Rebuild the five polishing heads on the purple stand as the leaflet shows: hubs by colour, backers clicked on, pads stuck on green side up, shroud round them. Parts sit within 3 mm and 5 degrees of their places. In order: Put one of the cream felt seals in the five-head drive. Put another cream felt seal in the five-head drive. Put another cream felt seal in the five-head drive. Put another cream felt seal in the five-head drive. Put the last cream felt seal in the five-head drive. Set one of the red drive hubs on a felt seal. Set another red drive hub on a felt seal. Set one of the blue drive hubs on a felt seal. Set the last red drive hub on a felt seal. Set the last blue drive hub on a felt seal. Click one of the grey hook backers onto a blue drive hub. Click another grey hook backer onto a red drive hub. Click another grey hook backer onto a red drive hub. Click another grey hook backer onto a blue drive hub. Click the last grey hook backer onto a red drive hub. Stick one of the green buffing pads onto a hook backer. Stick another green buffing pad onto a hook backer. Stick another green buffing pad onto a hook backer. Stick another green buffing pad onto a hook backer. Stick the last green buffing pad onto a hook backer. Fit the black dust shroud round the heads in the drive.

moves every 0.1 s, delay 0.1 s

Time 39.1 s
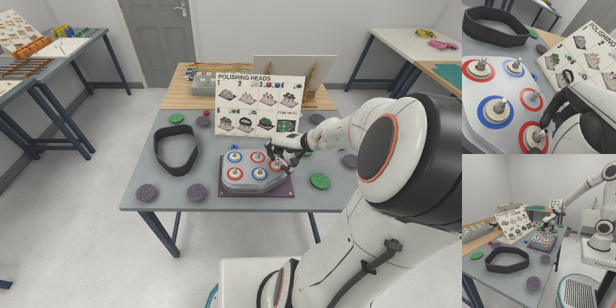C548 R553660378500600500447500585024t524536654i525598656m509564592r486560582l469559574e547533276

R529480489i499501500m500499510r501496505l501497505
R530488489t499499500m500500508r501497505l501497504
R525494491m500500506r500500503l501498504
R514499495r500500503l501500502
R505500498r500500503l501500502
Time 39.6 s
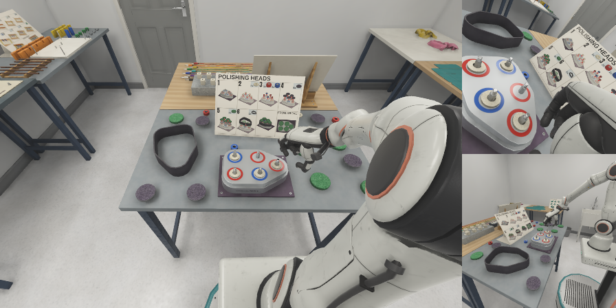C548 R565650374500600501447499585027t523533654i523600656m509562603r487556588l470554580e546532271

Rm500500501r500500503l500501502
hold
Rr499501502l500501502 B501500500
Rr499501502 B508500500
B522500500
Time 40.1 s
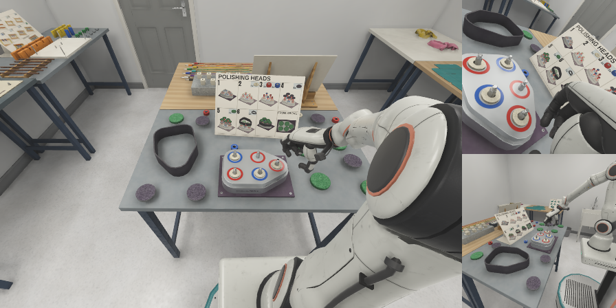C548 R566651373500600500447500585027t523533654i523600656m509562605r486556592l470555583e547532271

B538499500
B549499500
B555499500
B554500500
B545500500
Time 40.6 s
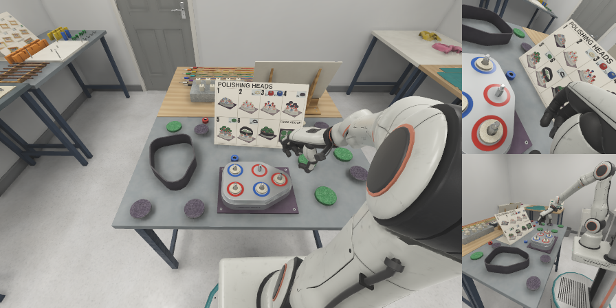C548 R566650373500600500447500585027t523533654i523600656m509562605r486557594l470555584e547532271

B534500500
B519499500
hold
hold
R500499499501500500500
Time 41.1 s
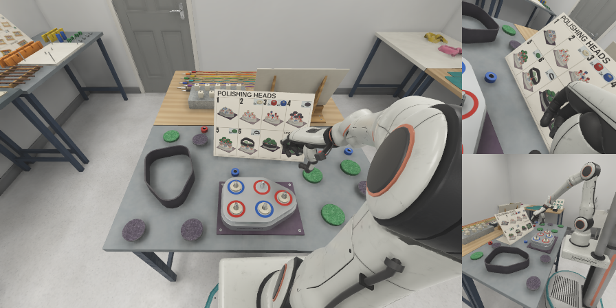C549 R566651373500600499447501585027t523533654i523600656m509562605r486557594l470555584e546532270

hold
hold
hold
hold
R513501504
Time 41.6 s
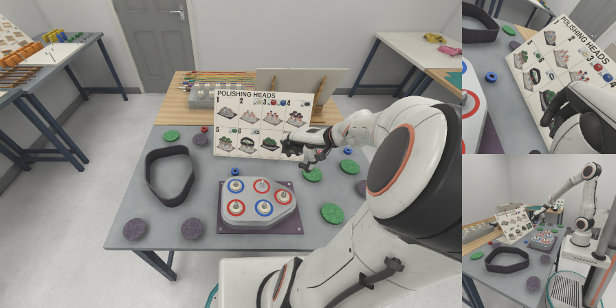C548 R566651373500600500447500585027t523533654i523600656m509562605r486557594l470555584e547532271

R527502509
R539504513
R547505515
R549506516
R550506517
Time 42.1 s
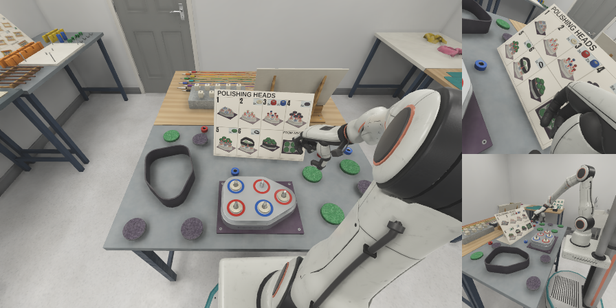C548 R582652379499600500447500585027t523533654i523600656m509562605r486557594l470555584e555535281

R550505517
R550505517
R549505519
R546507523
R533509533
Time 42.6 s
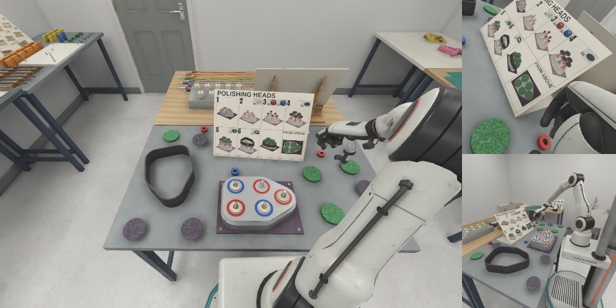C548 R609655389499600500446500584027t523533654i523600656m509562605r486557594l470555584e571544295

R516511543
R499512549
R486512550
R480511550
R480511549
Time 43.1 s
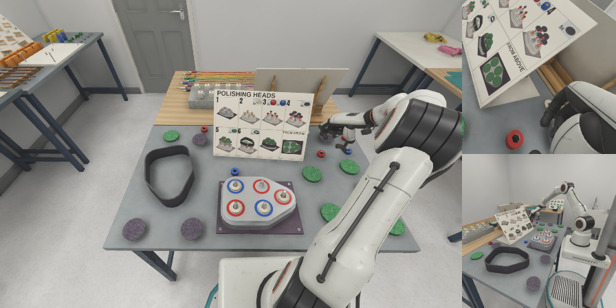C548 R617662411499600498447501585027t523533654i523600656m509562605r486557594l470555584e580559312

R480511549
R480511549
R480511549
R481511545
R485511534
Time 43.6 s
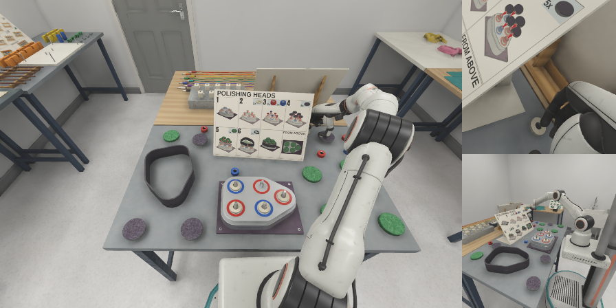C549 R608669438500600498447501585027t523533654i523600656m509562605r486557594l470555584e580576328

R489510522
R494505511
hold
hold
hold
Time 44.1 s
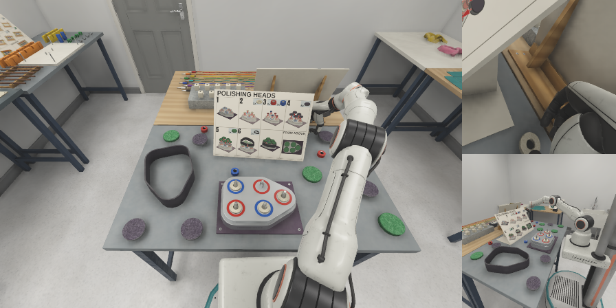C549 R604674449500600499447501585027t523533654i523600656m509562605r486557594l470555584e579586334

hold
hold
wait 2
R499499500
hold
R499499499
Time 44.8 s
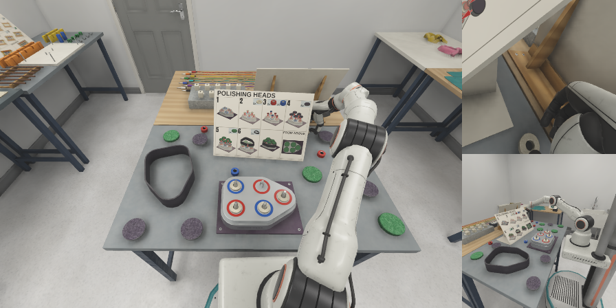C549 R603674449500600500447500585027t523533654i523600656m509562605r486557594l470555584e579586334

hold
R500502497
R502508494
R503512493
R502513495
R500510498
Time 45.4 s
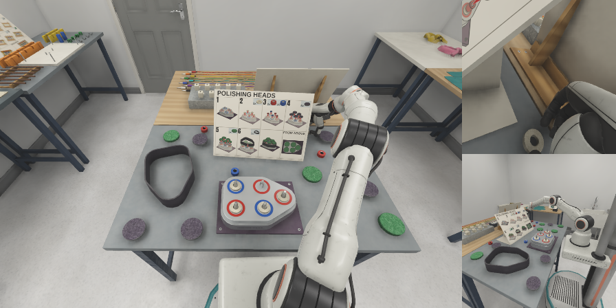C549 R604677447500600500447500585027t523533654i523600656m509562605r486557594l470555584e579586334

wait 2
Ri500501501
hold
Rt501507500i500496501
R499500499
Ri501495500
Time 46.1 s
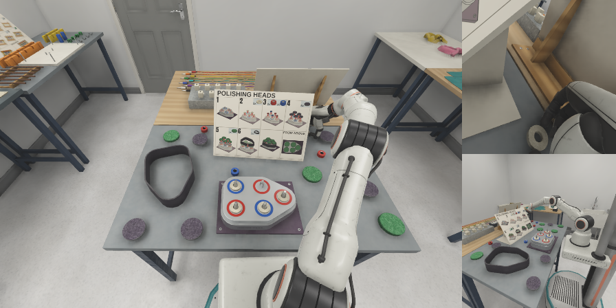C549 R604680447500600500447500585025t523534654i524599656m509562605r486557594l470555584e580586334

R500501499t500498500i500499500
Rt500500499i501498499m500500498r500500498l500500499
Rt500501499i500497499m500499495r500500496l501500496
Rt500503499r500500496l501501496
Ri500497500m500500495r500500496l501501496
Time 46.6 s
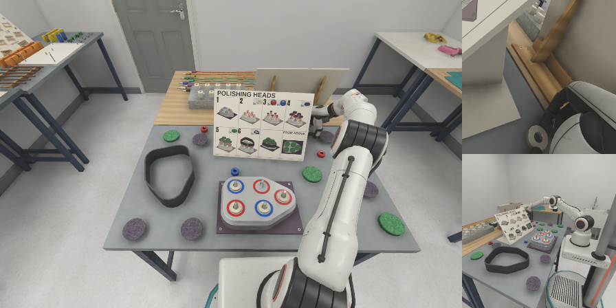C549 R604680447500600500447500585020t524537654i524596655m509562603r486557592l470555583e580587334

Rt500503500m500500495r500500496l501501496
Rr500501496
Ri500497500m500500496r500501496l500501497
R500493498t500503499m500500496r500501497l500501497
R500481497m500501497r500501497
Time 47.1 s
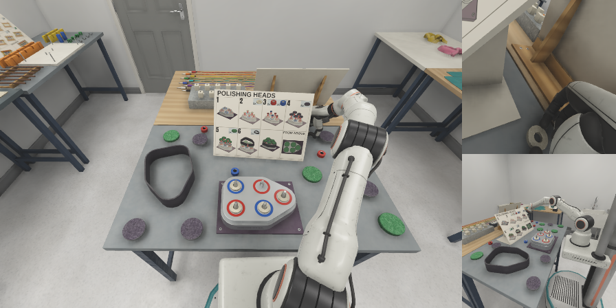C549 R604680447500600500447500585019t524538654i524595656m509562596r486557585l470557577e580587334

R503467491500504500500t501504499i501497499m500501497r500502498l500501498
R507457481500511500500m500501499
R511453472500515500500t500503499m500501500l501500500
R514455467500517500500i500497499m500500501l501500501
R514458465499519500500t500503499i500496499
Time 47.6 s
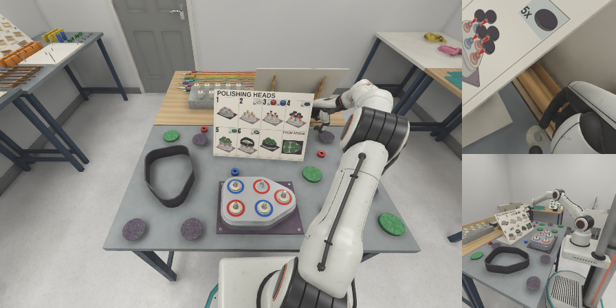C549 R608663440500600501459499591019t524539654i525595656m509563592r486559582l469558574e577570325

R512459464499520500500
R505463463499520500500m500500499r499501499l500500499
R493470460499522500500
R480480459498522499500
R467491459498521499500
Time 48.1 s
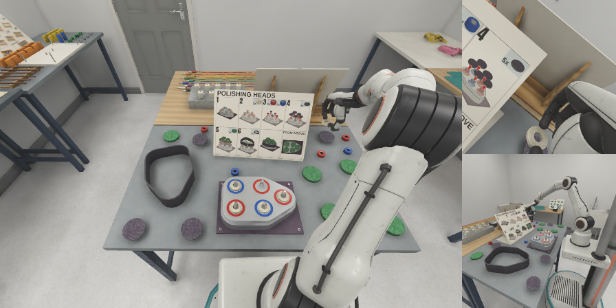C548 R611643421499600501497499600018t524539654i524594656m509563592r486560582l469558574e566546303

R462499464499518499500
R464502470499516500500
R467501473498514500500
R469502475498513500500
R470502475498513500500
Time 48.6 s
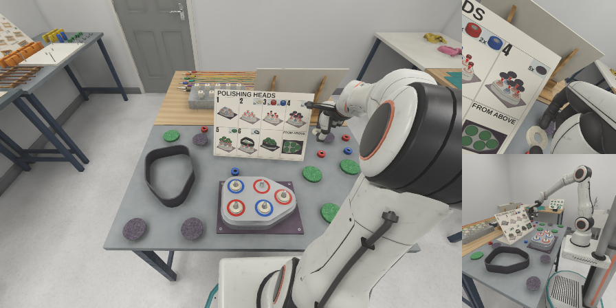C548 R594641402500600502531499595018t524539654i524594656m509563592r485560582l469558574e550535282

R471502476498512500500
R471502476498512500500
R468503474498513500500
R467502473499514500500
R464503470499516500500
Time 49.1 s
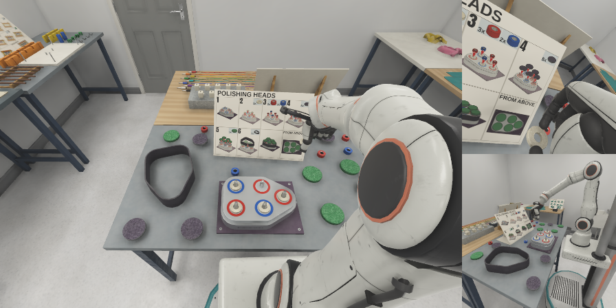C548 R578642388500600501554499584018t524539654i524594656m509563592r485560582l469558574e543532267

R460503467498518500500
R459503466498519500500
R458503464498519500500
R458504464498519501500
R458504465498519501500
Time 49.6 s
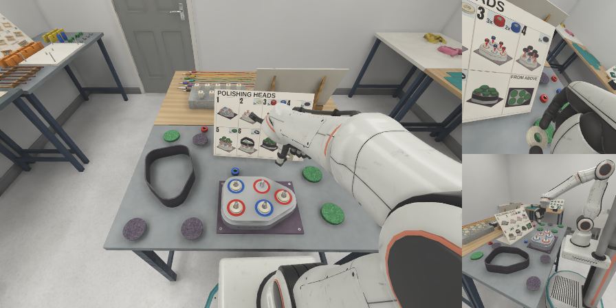C548 R557644370501600502579498561018t524539654i524594656m509563592r485560582l469558574e543532254

R458505466498519501500
R461506468497517501500
R471512476497513501500
R483516486498508501500
R492511494
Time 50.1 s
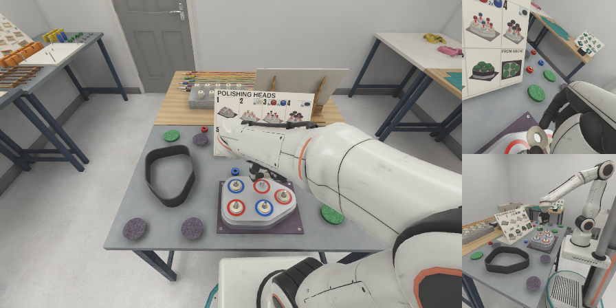C548 R536647353501600502595498533018t524539654i524594656m509563592r485560582l469558574e545532256

hold
R500500500
R501500500499500501500t501502500i500498499m500500501r500500501l501500501
R500500501m500500503r500499502l501499502
R500505501m500500504r500499503l501499503
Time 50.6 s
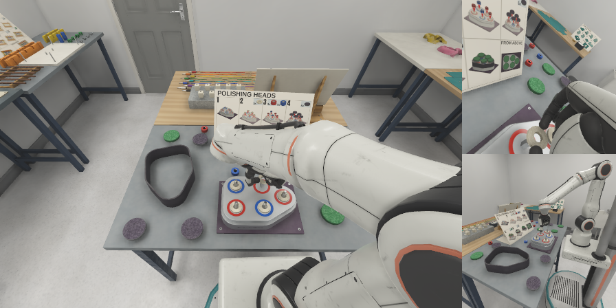C548 R534650352501600501595499530018t524539654i524594656m509563592r485560582l469558574e544532259

R501511501
R501513501
R501513500
R501514499
R501514499
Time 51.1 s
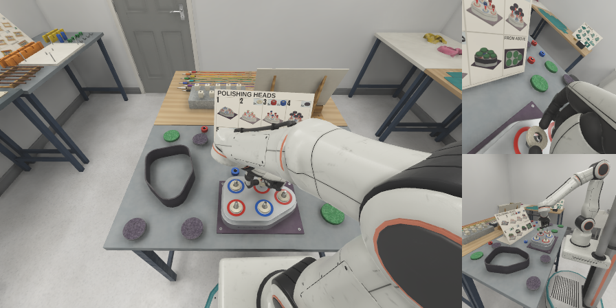C548 R534656352500600500595500530018t525539655i524594656m509563596r486559585l469557577e542532262

R501513500
R500512500500500501500
R501507499
hold
R501501500
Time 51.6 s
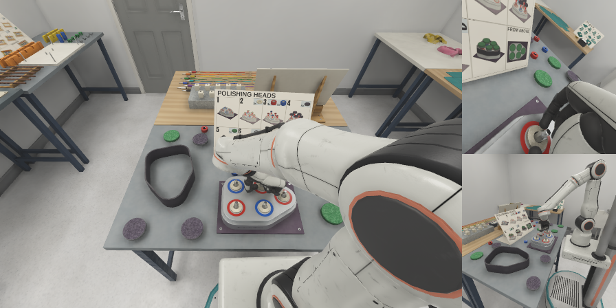C548 R534662352500600500595500530019t525538655i524594656m509563596r486559585l469557577e540532266

hold
Rt500503499i500498500
Rt500501500i500499500
R501500500t500499500i500501500
Rt500499500
Rt500498500i500502500
R500499499t500498500i500503500
R500497499t500496500i500504500
R501491500i499503500m500500502r500500501l500500501
R501485500t499498500m500499505r500500503l500499502
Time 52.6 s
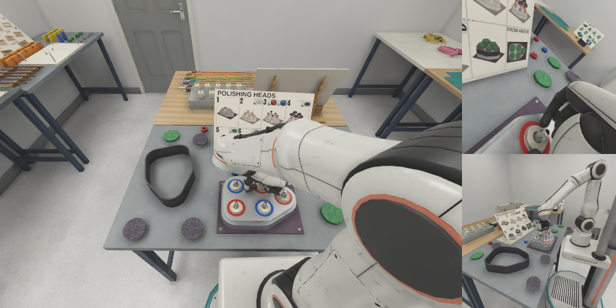C548 R534661352500600500595500530026t524533655i524599656m509563596r486559585l469557577e540532266

R501483500m500499507l500500504
R500483500m500499506r500500503
R500489500i500500501m500500504r500500503l501500502
Rr500500503l501500502
Rm500500501r500500503
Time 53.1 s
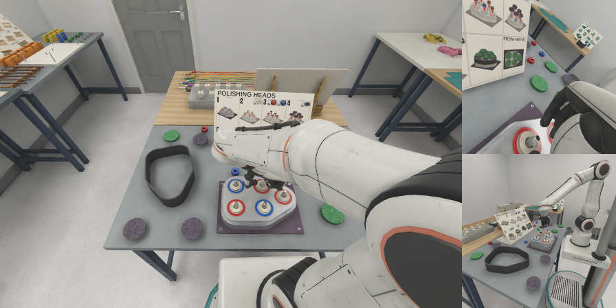C548 R534654352499600500595500530027t523532655i523600656m509562604r486559590l469557581e543532261

Rm500500501r500499502l500499502
Rr500499502
hold
R502500500r500499501l501500501
Rr500499501l501500501
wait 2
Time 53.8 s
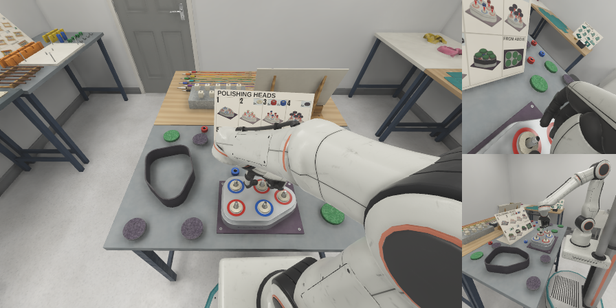C548 R534654352500600500595500530027t523532655i523600657m509562605r486557593l470556584e543532261

Rt500500501i500502502m500500501
Rt500494510i500511512m499501513
Rt500478520i502528520m498517545
Rt503461519i504539516m499547564
Rt500462509i509533507m501575553
Rt498477501i506514501m501563525
